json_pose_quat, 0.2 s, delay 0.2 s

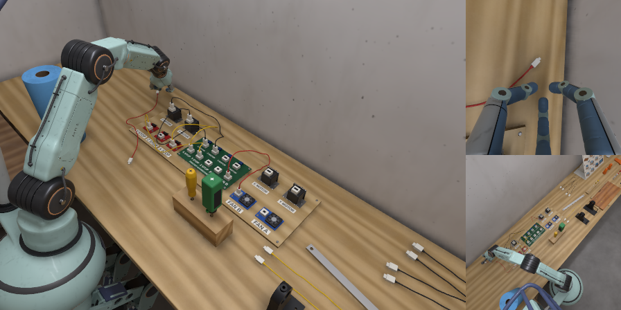R 604 314 927, 37 45 -81, 90 -39 19, 23, tips 0 -19 146, 17 10 146, -17 10 146. Base. Camera -101 -732 1679, 55 48 -69, 68 -73 4
{"arm": {"position": [0.604, 0.314, 0.927], "rotation": [0.084, -0.779, -0.545, -0.297], "gripper": 0.023, "thumb": [0.000, -0.019, 0.146], "index": [0.017, 0.010, 0.146], "middle": [-0.017, 0.010, 0.146]}, "base": [0.000, 0.000, 0.000]}

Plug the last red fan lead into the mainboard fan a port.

{"arm": {"position": [0.600, 0.320, 0.927], "rotation": [0.161, -0.842, -0.423, -0.295], "gripper": 0.022, "thumb": [0.000, -0.019, 0.147], "middle": [-0.017, 0.009, 0.147]}}
